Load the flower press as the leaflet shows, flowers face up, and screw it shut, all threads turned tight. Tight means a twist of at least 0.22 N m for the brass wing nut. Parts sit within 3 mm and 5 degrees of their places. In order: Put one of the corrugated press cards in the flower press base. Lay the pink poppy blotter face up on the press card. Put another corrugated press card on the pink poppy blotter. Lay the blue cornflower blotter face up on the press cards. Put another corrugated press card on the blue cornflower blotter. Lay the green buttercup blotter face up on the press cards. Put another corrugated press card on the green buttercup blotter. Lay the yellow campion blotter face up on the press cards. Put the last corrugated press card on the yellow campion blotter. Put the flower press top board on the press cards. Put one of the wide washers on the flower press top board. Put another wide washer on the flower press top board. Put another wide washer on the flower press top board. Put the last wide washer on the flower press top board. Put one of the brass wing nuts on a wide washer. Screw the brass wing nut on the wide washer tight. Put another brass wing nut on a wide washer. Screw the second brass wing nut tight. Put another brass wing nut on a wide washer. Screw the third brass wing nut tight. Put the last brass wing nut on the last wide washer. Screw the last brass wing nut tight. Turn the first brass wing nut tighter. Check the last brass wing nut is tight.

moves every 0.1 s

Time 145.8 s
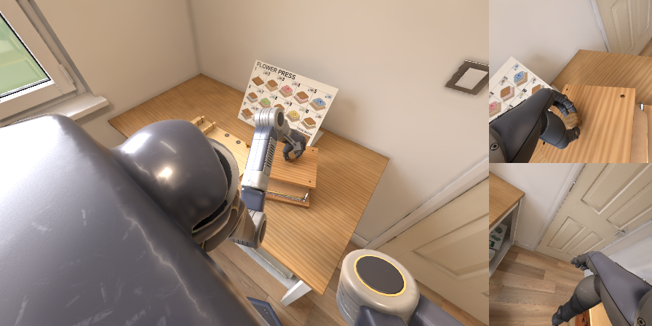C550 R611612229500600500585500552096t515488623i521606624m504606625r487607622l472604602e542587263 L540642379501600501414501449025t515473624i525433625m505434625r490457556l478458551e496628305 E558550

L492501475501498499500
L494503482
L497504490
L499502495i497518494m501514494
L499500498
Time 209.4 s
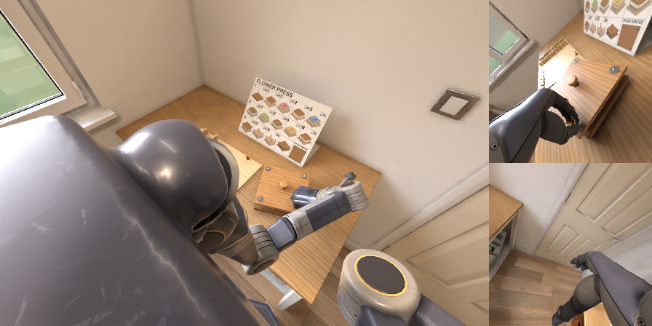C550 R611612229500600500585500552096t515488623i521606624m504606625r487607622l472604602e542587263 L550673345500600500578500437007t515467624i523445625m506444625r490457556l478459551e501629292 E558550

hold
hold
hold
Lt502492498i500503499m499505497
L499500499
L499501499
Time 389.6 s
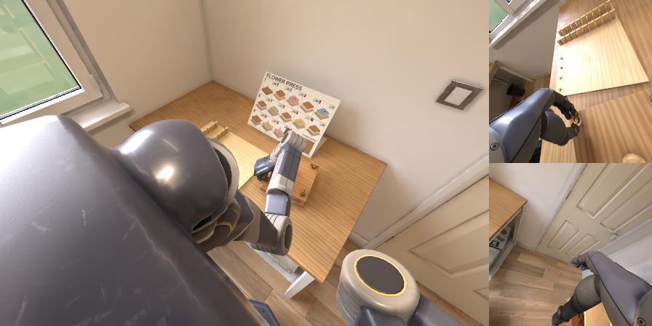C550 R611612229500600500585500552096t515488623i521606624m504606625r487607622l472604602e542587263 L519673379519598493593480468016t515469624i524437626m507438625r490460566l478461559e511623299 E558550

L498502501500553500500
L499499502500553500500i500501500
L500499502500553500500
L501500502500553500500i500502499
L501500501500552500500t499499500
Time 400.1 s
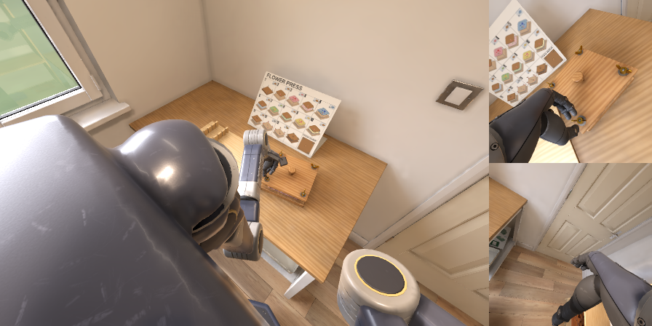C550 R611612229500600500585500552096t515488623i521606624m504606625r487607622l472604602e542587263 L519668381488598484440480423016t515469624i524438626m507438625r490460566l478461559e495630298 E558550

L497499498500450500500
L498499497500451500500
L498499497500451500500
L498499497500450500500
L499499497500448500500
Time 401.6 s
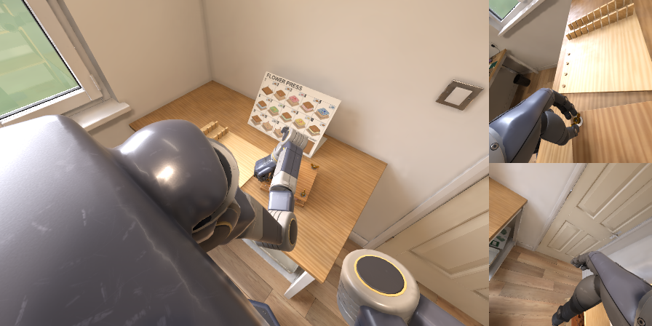C550 R611612229500600500585500552096t515488623i521606624m504606625r487607622l472604602e542587263 L520672379520598498598480491016t515469624i524438626m507438625r490460566l478461559e514621301 E558550

hold
hold
hold
L499501500500522500500
L498503501500545500500
L498502501500553500500
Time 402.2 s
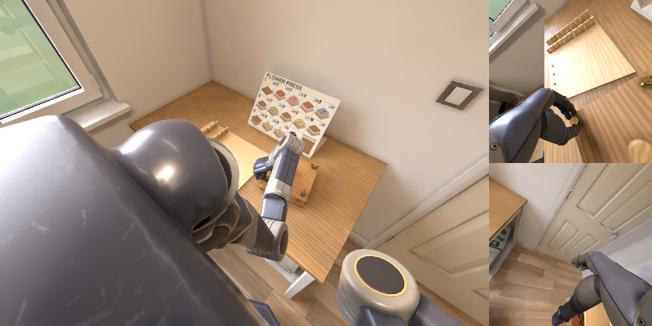C550 R611612229500600500585500552096t515488623i521606624m504606625r487607622l472604602e542587263 L519673379517598489584480450016t515469624i524438626m507438625r490460566l478461559e509625297 E558550

L500500502500554499500
L501500502500554499500
L501500502500553500500
L501500501500552500500i500500499
L501500501500550500500
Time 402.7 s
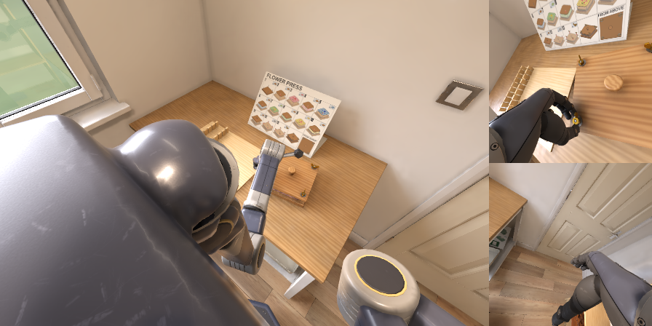C550 R611612229500600500585500552096t515488623i521606624m504606625r487607622l472604602e542587263 L519673380500598479503479402017t515469625i524437625m507438625r490460566l478461559e495631292 E558550

L501499500501549500500t500499500
L502499500501548499500
L502500500500549499500t499498500i500501500
L502499499500550500500e509494520
L502499499500551500500
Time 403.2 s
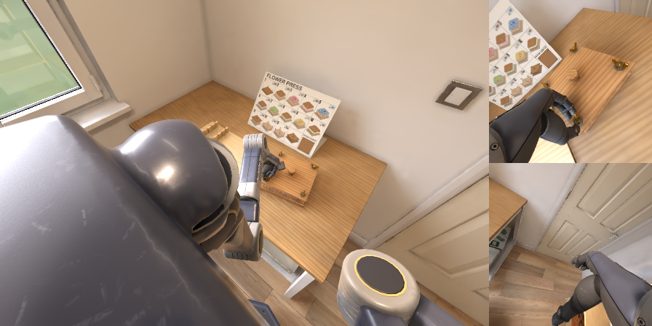C550 R611612229500600500585500552096t515488623i521606624m504606625r487607622l472604602e542587263 L520674381484598487423480440018t516470625i524437625m507438625r490460566l478461559e495630298 E558550

L502500498500553500500t498497499
L501499498500554500500i500501500
L501499497500554500500
L501499497500554500500
L501499497500546500500i500502500
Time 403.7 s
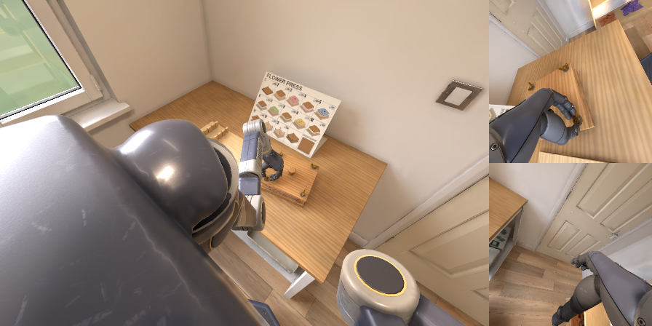C550 R611612229500600500585500552096t515488623i521606624m504606625r487607622l472604602e542587263 L521674381481598507408480533017t516469625i524437625m507438625r490460566l478461559e497624314 E558550

L500495499500508500500
L499491500500469500500
L498488500500451500500t498498499i501500500
L498488499500447500500t499500500i500499500
L497492499500447500500t501501500e501510471
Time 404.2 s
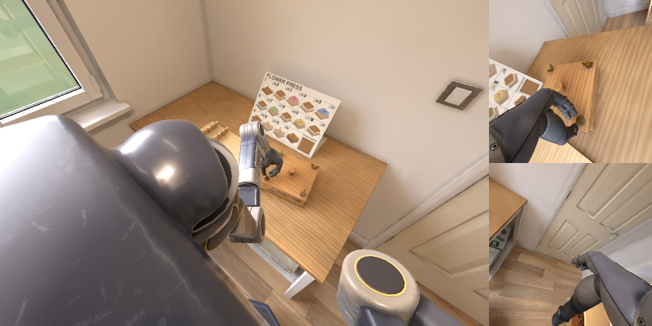C550 R611612229500600500585500552096t515488623i521606624m504606625r487607622l472604602e542587263 L520669381481598494407480470014t514467624i524438625m507438625r490460566l478461559e496627307 E558550

L497496500500447500500
L497498500500448500500
L497499499500449500500
L497500498500450500500t500501500
L498499497500451500500
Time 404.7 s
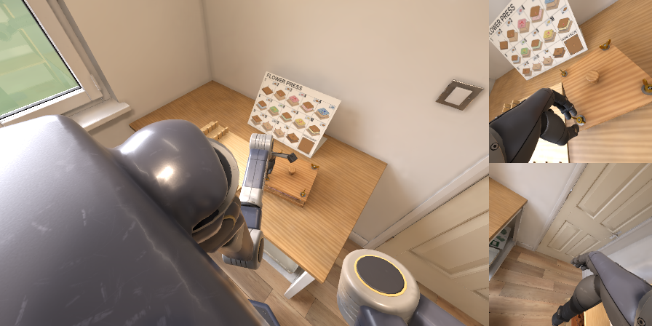C550 R611612229500600500585500552096t515488623i521606624m504606625r487607622l472604602e542587263 L519668380495598481472480406016t515468624i524438625m507438625r490460566l478461559e495631294 E558550

L498499497500451500500
L498499497500450500500
L499499497500448500500
L499499497500447500500
L500499496500447500500
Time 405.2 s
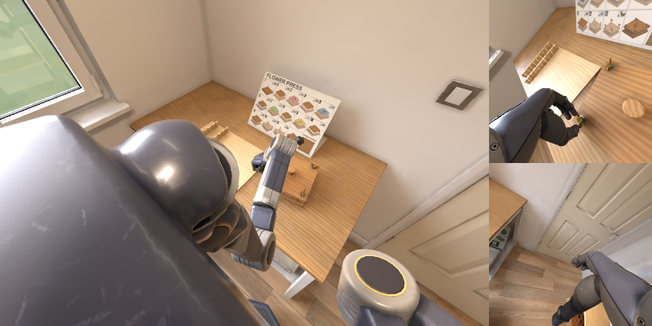C550 R611612229500600500585500552096t515488623i521606624m504606625r487607622l472604602e542587263 L519668379513598485562480425016t515469624i524438625m507438625r490460566l478461559e501629293 E558550

L500499496500447500500
L501500496500447500500
L500502497500450500500
L500508498500469501500
L500513499499493500500
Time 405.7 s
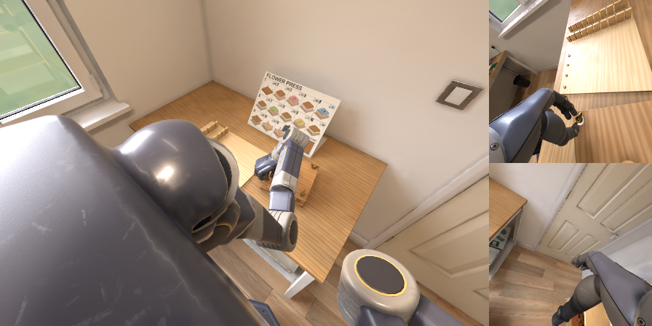C550 R611612229500600500585500552096t515488623i521606624m504606625r487607622l472604602e542587263 L520671378519598498598481490016t515469624i524438625m507438625r490460566l478461559e514621301 E558550

L498511500500521499500e491507491
L498505501500543500500
L499501501500552500500
L500500501500554500500
L500500502500554500500
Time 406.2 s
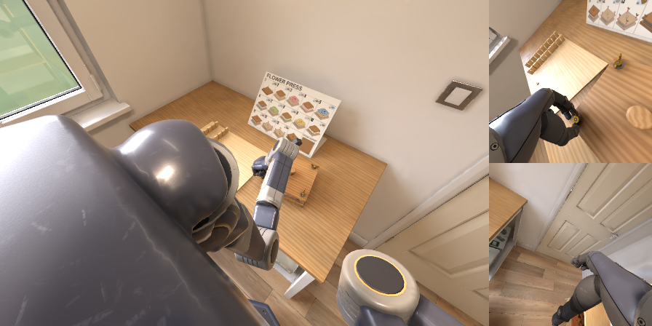C550 R611612229500600500585500552096t515488623i521606624m504606625r487607622l472604602e542587263 L519674379511598483557480421017t515469624i524437625m507438625r490460566l478461559e503628294 E558550

L501500502500553499500
L501500501500552499500t499499500
L501500500500551500500
L502500500500549500500
L502499500500548500500t499498500i500501500
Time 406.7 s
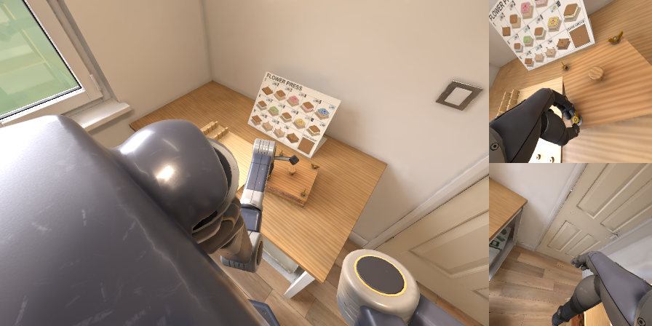C550 R611612229500600500585500552096t515488623i521606624m504606625r487607622l472604602e542587263 L519674380493598480468479408017t515470624i524437625m507438625r490460566l478461559e494631292 E558550

L502499499500549499500
L502500499500550499500
L502500498501552500500
L503499498501553500500i500502500
L502499497500554500500
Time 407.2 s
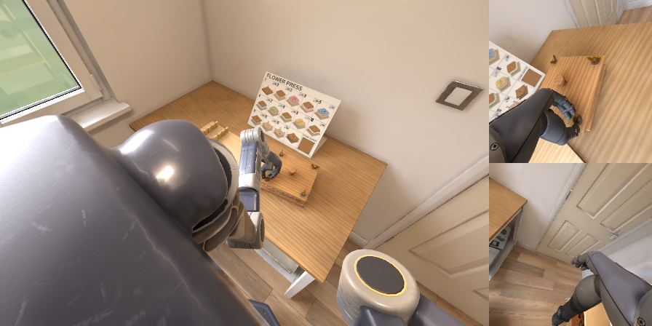C550 R611612229500600500585500552096t515488623i521606624m504606625r487607622l472604602e542587263 L520674381480598495405480475017t515470625i523437626m507438625r490460566l478461559e496628304 E558550

L502500497500554500500t499497500
L501500496500554500500i501502499
L500499496500550500500
L499499497500531500500t498496499
hold
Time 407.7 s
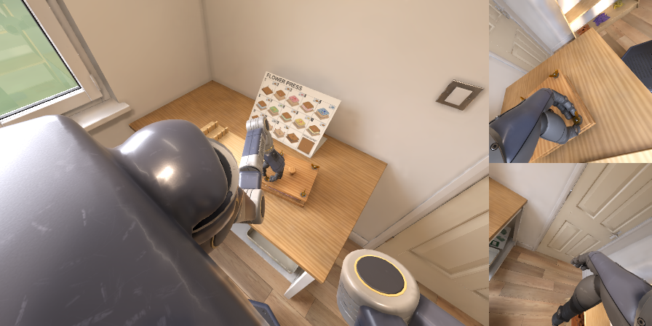C550 R611612229500600500585500552096t515488623i521606624m504606625r487607622l472604602e542587263 L521674380483598510416480550017t516469625i524437625m507438625r490460566l478461559e496622317 E558550

Lt497496498
L499499498500500500500
hold
Li500503499
L499499498500496500500
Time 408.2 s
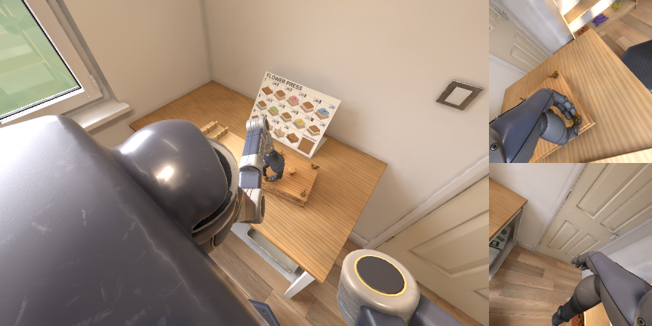C550 R611612229500600500585500552096t515488623i521606624m504606625r487607622l472604602e542587263 L521674380483598510416480550017t515469624i524437625m507438625r490460566l478461559e496622318 E558550

L499495499500477500500e505504490
L499491500500457500500t498496499
L499487501501448500500i499502500
L498487501501447500500t501501501i499500501
L497491500500447500500t502503501i500498501
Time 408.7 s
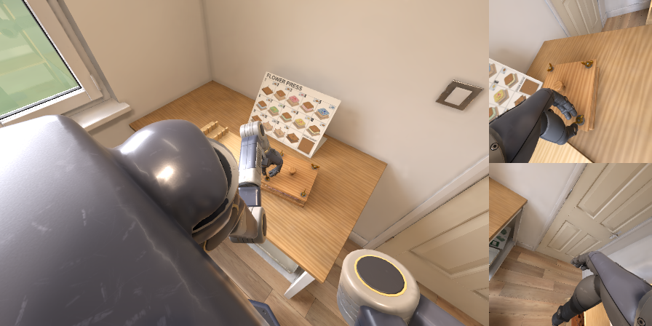C550 R611612229500600500585500552096t515488623i521606624m504606625r487607622l472604602e542587263 L520669381481598494407480470013t514466624i523439625m507438625r490460566l478461559e497627307 E558550

L497496500500447500500
L498499500500448500500
L497499499500450500500
L497499498500451500500
L498499498501451500500
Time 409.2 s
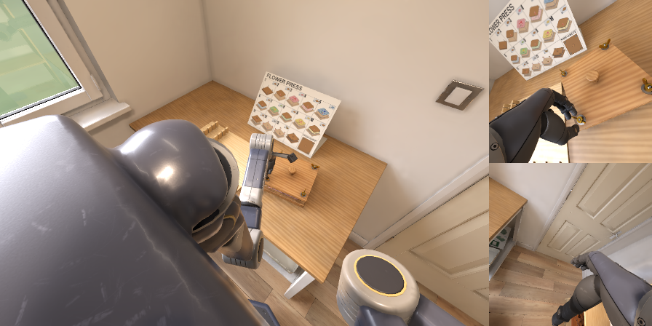C550 R611612229500600500585500552096t515488623i521606624m504606625r487607622l472604602e542587263 L519668380493598481463480409016t515469624i524438626m507438625r490460566l478461559e494631294 E558550

L498499497500450500500
L498499497500450500500
L499499497500448500500e521494502
L499499497500447500500
L500499496500447500500
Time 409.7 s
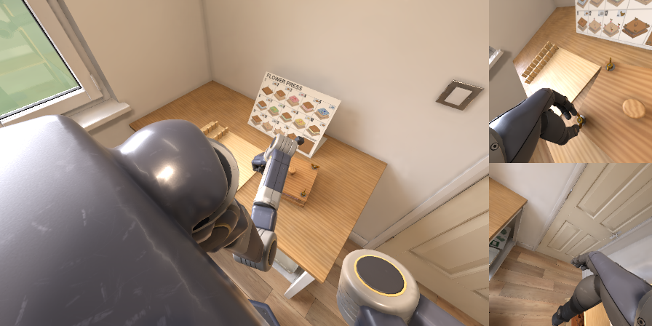C550 R611612229500600500585500552096t515488623i521606624m504606625r487607622l472604602e542587263 L519668379513598485562480424016t515469624i524438626m507438625r490460566l478461559e502629293 E558550

L500500496500447500500
L500500496500447500500
L500502497500450501500
L501508498500469501500
L500512499500494500500t500499500i500502500m500501500
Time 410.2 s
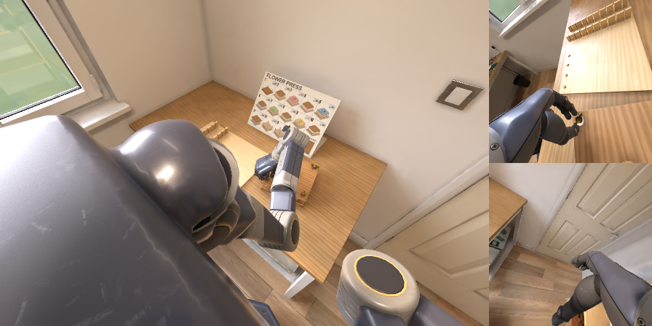C550 R611612229500600500585500552096t515488623i521606624m504606625r487607622l472604602e542587263 L520670379519598498598481490016t515469624i524438626m507438625r490460566l478461559e515621301 E558550

L498512500500523499500t500494499i499504499m500503499r500500499
L497508500500546500500t500499500i500501500m500501500r499500500
L498503500503556504500m500501500
L500500500507557507500t499500500
L502500499510557507500t496498500i500501500
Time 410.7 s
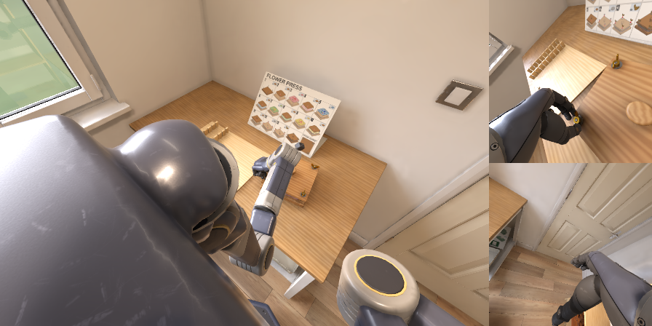C550 R611612229500600500585500552096t515488623i521606624m504606625r487607622l472604602e542587263 L519674379506599491554490417016t519469625i524438626m507439625r490460566l478461559e500630291 E558550

L502499499512556506500t495497499
L502499500508552502500t494496499
L501499500503547500500t493496499i500503499
L501499500501543499500t493496499i501504499
L501499500501541499500t492496498i501505498
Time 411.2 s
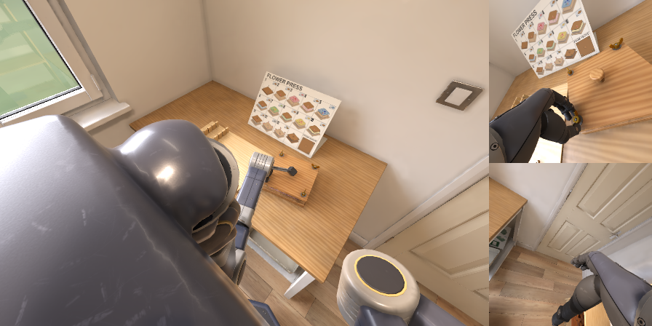C550 R612612229500600500585500552096t515488623i521606624m504606625r487607622l472604602e542587263 L519674380500600499468499405015t518468625i523437626m507439625r490460566l478461559e483633284 E558550

L502499500501541499500t492496498
L502499500500542500500t491495498i500506498
L502499499500545500500
L502499498500549499500t495495499i500504499m500501500
L502499497500554499500t498492498i500505499m500503499r500500498l501500498
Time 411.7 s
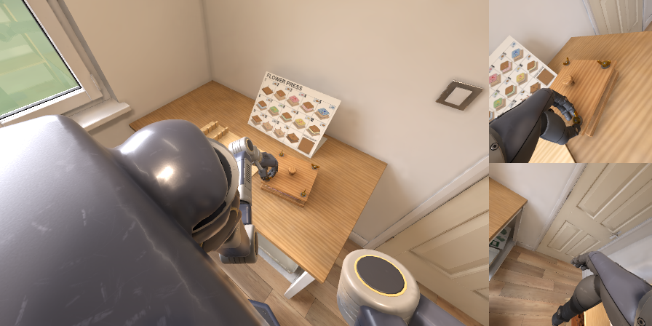C550 R611612229500600500585500552096t515488623i521606624m504606625r487607622l472604602e542587263 L520674381500600499408499461015t518469625i523437626m507440625r490460566l478461559e492631296 E558550

L502499497500558499500t498490497m500504498r501500497
L502499496500560500500t497491497l501500497
L502499495500558500500r500500497
L500499495499540500500r500500497l501500498
L498499494499517501500t489490498i501507498l500500498
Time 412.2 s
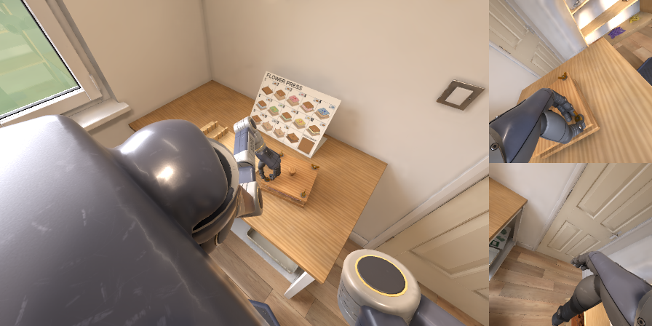C550 R611612229500600500585500552096t515488623i521606624m504606625r487607622l472604602e542587262 L521674381501600500411501546013t530468624i521437626m507443623r490460562l479461556e495621320 E558550

Lr500500497l500500498
Lt486491498l500500498
Lr500500497l500499498
Lt490493498i501506498
L499500496499490501500t490494499i502505499m500499501r500499499
